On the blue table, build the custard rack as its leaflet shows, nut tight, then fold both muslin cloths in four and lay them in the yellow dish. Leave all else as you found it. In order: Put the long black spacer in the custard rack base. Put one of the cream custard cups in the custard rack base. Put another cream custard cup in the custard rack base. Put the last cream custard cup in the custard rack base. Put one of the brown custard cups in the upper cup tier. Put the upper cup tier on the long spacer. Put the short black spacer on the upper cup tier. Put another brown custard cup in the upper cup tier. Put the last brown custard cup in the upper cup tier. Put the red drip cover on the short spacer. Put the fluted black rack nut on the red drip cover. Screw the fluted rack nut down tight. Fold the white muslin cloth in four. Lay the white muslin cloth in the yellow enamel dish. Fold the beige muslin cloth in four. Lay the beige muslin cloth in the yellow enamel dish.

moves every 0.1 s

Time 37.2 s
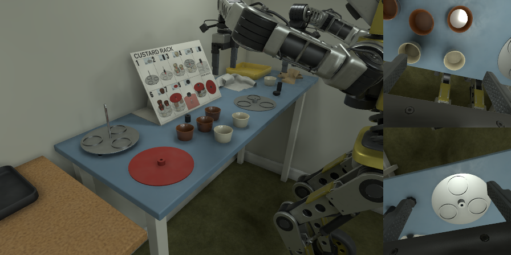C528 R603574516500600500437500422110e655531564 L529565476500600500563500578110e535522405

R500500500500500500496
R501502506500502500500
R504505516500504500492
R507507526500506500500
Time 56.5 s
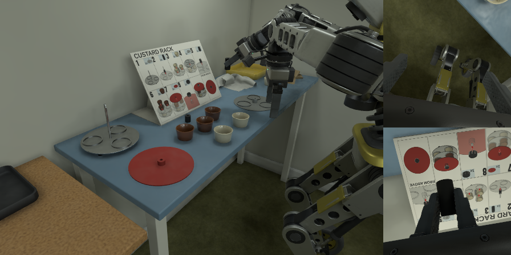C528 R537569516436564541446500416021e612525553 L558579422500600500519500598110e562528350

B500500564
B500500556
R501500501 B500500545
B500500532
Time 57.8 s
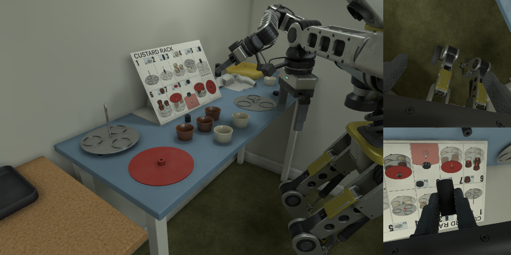C528 R524569491428564526465500406021e589525543 L564579403500600500497500600110e584528334

R500500500 B500500528
R500500499 B500500537
B500500545
L500500499 B500500553
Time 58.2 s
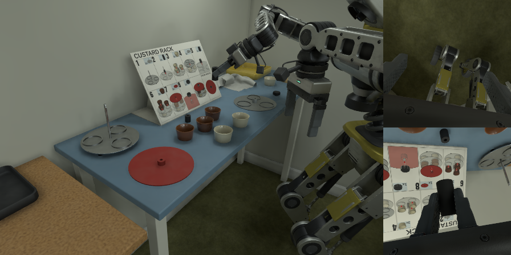C528 R519569477426564518476500403021e578525536 L569579394500600500486500599110e596528327

L501500499 B500500560
R500500499 B500500567
B500500572
B500500575
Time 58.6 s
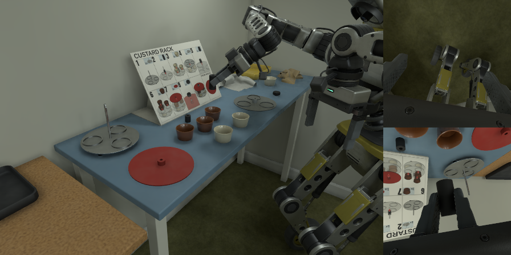C528 R515569454424564505493500400021e561525520 L579579381500600500469500595110e621528319

B500500577
B500500579
B500500579
B500500578
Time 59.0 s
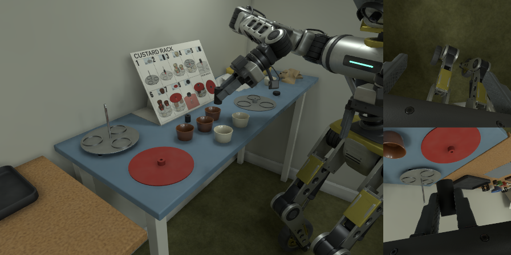C528 R517569422425564487517500401021e545525496 L596579366500600500447500585110e652528316

B500500575
B500500571
B500500567
B500500561
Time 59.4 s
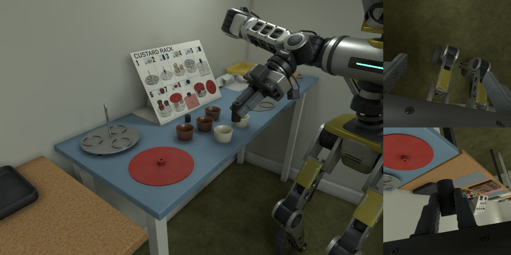C528 R526569389430564468541500409021e536525472 L617579355500600500428500569110e680528320

B500500554
B500500547
B500500538
R499500501 B500500529
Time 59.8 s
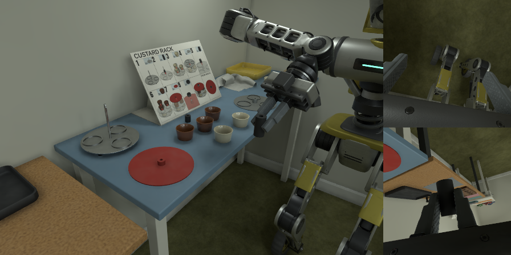C528 R536569372436564459554500416021e533525455 L631579351500600500418500558110e698528326

L499500500 B500500520
B500500510
L499500500 B505500502
B516500499
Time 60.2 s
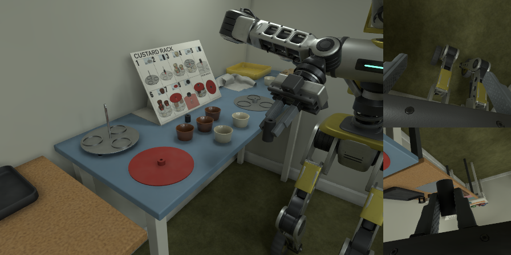C528 R538569367437564456557500418021e532525450 L634579350500600500416500555110e701528327

B531500499
R498501499 B544500500
B553500500
B556500500
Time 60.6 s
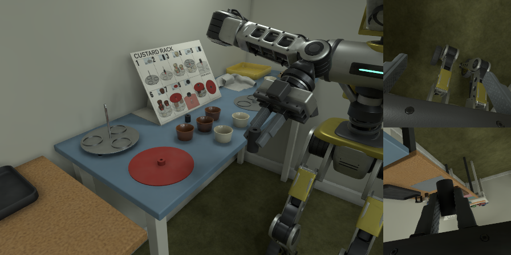C528 R526569355437564456557500418021e520525438 L621579337500600500416500555110e689528314

B554500500
B547500500
B535500500
B520500500
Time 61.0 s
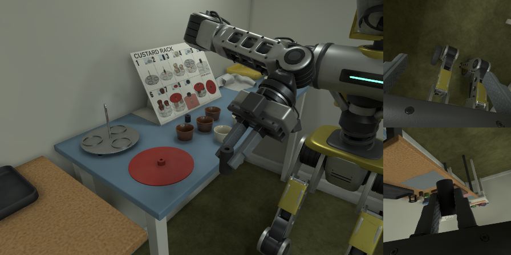C528 R511569339437565456557500418021e505525423 L606580322500600500416500555110e675528299

B507500498
B501500492
B502500481
B507500470
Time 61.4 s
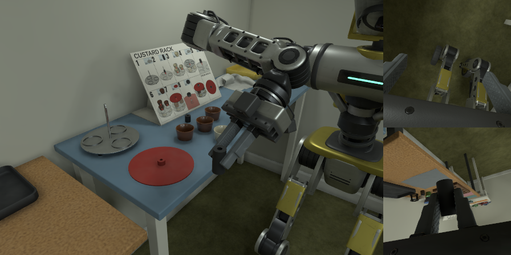C528 R508569341436564458555500417021e504525424 L603579321500600500418500557110e670528296

R499501500 B511500460
L499500500 B513499450
R499500501 B515499442
L499500501 B517499435
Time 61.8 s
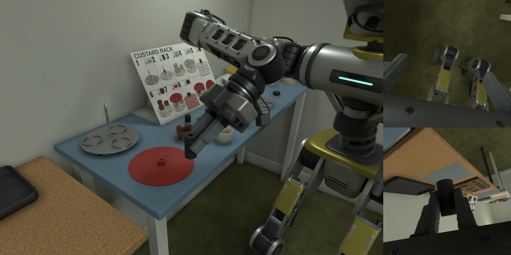C528 R494569355431564468542500409021e503525438 L585579321500600500427500569110e648528286

B518499430
R500500500 L499500500 B518499426
B519499424
B519499423
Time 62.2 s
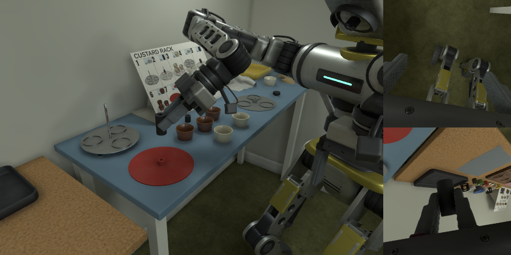C528 R478569380425564484521500402021e505525459 L559579326500600500444500583110e612528278

B519498424
B518498427
B517499431
B516499437
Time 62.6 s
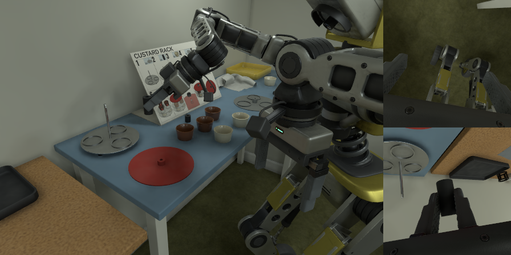C528 R468569408423564501498500400021e512525479 L534579338500600500465500594110e575528278

B514499444
B512500452
L501500499 B509500461
B507500471
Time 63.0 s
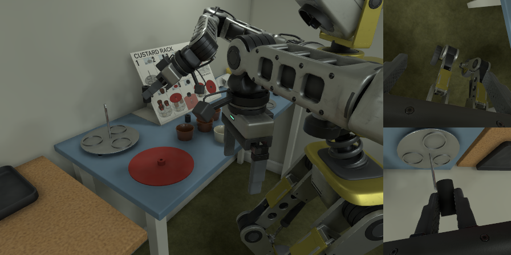C528 R464569427425564513483500401021e519525491 L520579348500600500479500598110e551528283

R500500499 B504500482
R500500498
L501500499
hold
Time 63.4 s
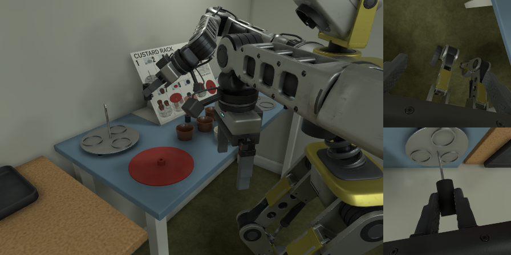C528 R464569431425564515480500402021e521525492 L517579350500600500482500598110e547528284

hold
hold
B504500498
B517500494
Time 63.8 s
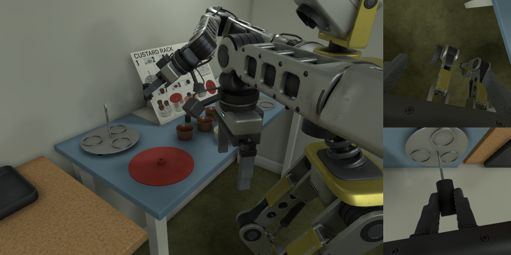C528 R464569431425564516480500402021e521525493 L517579350500600500483500598110e546528284

B532500489
B543499485
B543499485
B534500488
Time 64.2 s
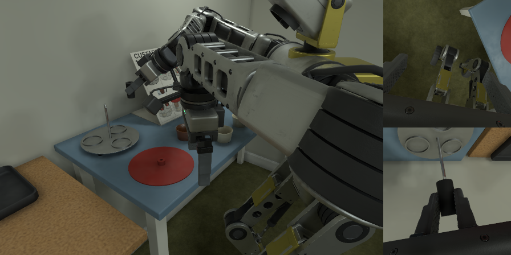C528 R448569437426564519476500403021e508525496 L498579353500600500486500599110e525528287

B517500494
hold
hold
hold
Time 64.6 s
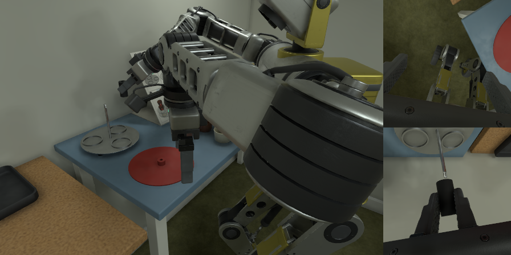C528 R445569438426564519475500403021e504525497 L494579354500600500488500599110e520528287

hold
hold
hold
R496502502
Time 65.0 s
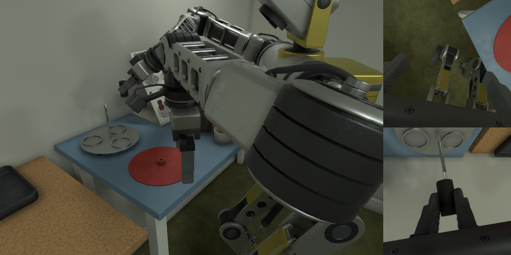C528 R445569438426564519475500403021e505525497 L494579354500600500488500599110e520528287

R491503504500499500500
R486505505
R484506506500499500500
R483506506500498500500
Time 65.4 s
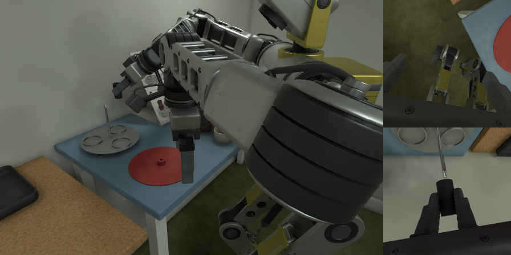C528 R438571441426564518476500403021e504527498 L494579354500600500488500599110e520528287

R483505506
R484506506500499500500
R484506506500499500500
R485505506500498501500
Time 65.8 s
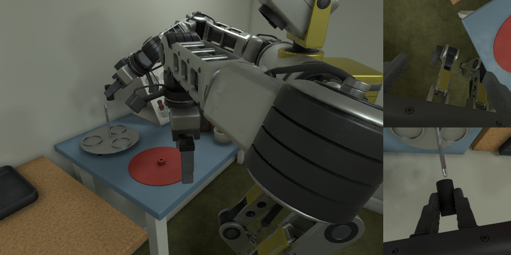C528 R431574444425564517478500402021e504529499 L494579354500600500487500599110e520528287

R487504505
R491503504
R494502502
R497501501
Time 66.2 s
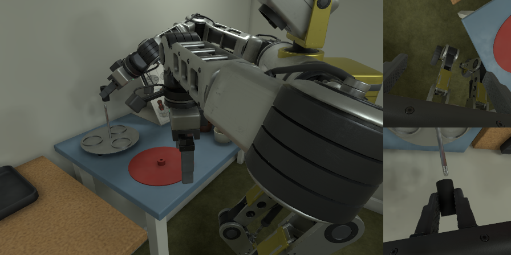C528 R427575445425564516479500402021e504531499 L494579354500600500487500599110e520528287

hold
hold
R499501499
R499503499
R499503499
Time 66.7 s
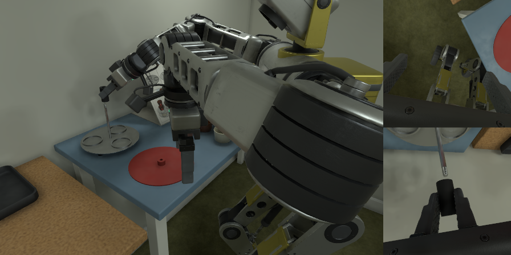C528 R427576445425564516479500402021e504531499 L494579354500600500488500599110e520528287

R498503499
R498503499500499499500
R499503499
hold
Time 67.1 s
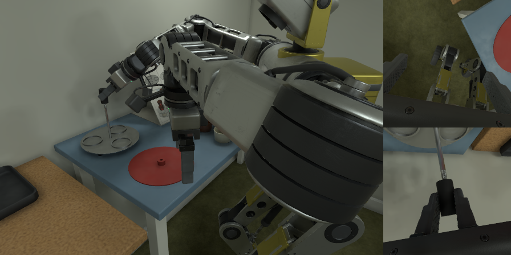C528 R426577445425565515480500402021e503532498 L494579354500600500488500599110e520528287

hold
R500500499
hold
R500500500
R500501500
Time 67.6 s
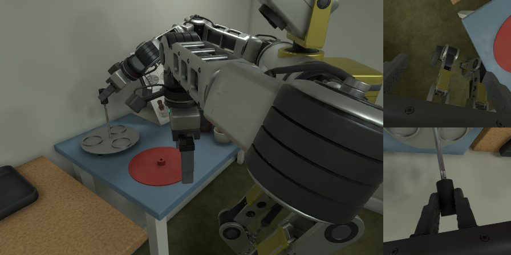C528 R426577444425565515480500402021e503532498 L494579354500600500488500599110e520528287

R500502500
R500502500500501501500
R500502500
R500503499
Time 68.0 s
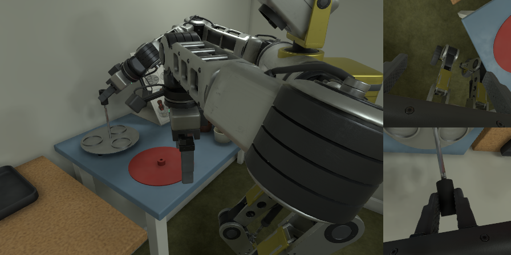C528 R426578444425564516479500402021e503532498 L494579354500600500488500599110e520528287

R500503499
R500503500
R500503500
R500503500
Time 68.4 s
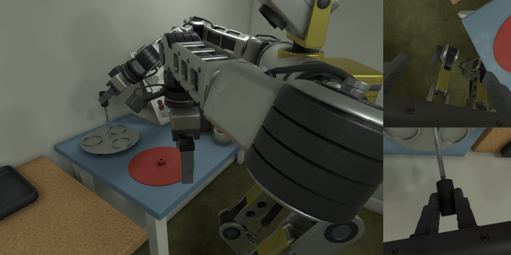C528 R426579444425564516479500402021e502533498 L494579354500600500488500599110e520528287

R500503500
R500503500
R500503500
R500503500
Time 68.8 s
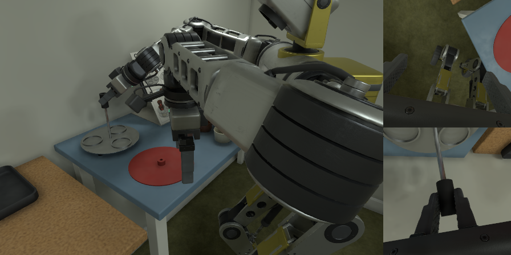C528 R426581444425564516479500402021e502534498 L494579354500600500488500599110e520528287

R500503500
R500503500
R500503500
R500503500
